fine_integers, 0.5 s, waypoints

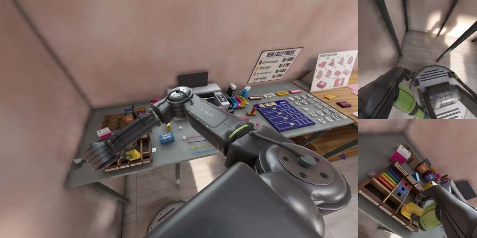R 425 11 899, -7 -18 -98, 95 -31 -1, 20, tips 15 30 124, 24 65 125, 6 64 125, -10 43 56, -22 42 51. L 110 188 631, -40 -54 -74, -85 -8 52, 96, tips 15 12 123, 21 -106 124, 4 -106 125, -13 -107 122, -28 -104 102. Base. Head -33 48. Camera 87 -41 1419, 57 -36 -74, -54 -84 0
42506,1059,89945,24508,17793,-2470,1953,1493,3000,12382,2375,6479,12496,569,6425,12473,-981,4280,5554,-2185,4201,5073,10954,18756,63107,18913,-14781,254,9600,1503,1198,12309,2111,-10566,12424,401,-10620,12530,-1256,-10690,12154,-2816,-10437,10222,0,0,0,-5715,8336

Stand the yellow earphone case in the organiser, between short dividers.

42919,1457,88930,24513,17783,-2469,458,1593,5000,11682,2253,5482,12194,531,5335,11985,-999,4253,5605,-2117,4114,5135,10956,18737,63114,18927,-14789,246,9600,1501,1195,12310,2112,-10563,12425,401,-10616,12531,-1257,-10692,12153,-2816,-10435,10223,7,-1,0,-5712,8336
